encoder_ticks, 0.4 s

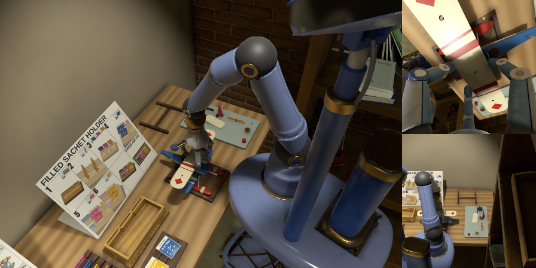R joints -42 18 -26 133 16 32 47, 367 102 135, 0 1 -100, 72 -69 -1, 65, tips 0 -38 146, 42 23 147, -32 16 145. Torso joints 573. Base. Camera -171 614 1075, 48 -48 -74, -74 -67 -5
1570,2250,1747,3566,2229,2407,2583,65,0,-38,146,42,23,147,-32,16,145,573,0,0,2048

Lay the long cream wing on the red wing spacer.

1577,2260,1755,3569,2238,2396,2571,50,0,-33,144,27,14,144,-24,17,143,573,0,0,2048
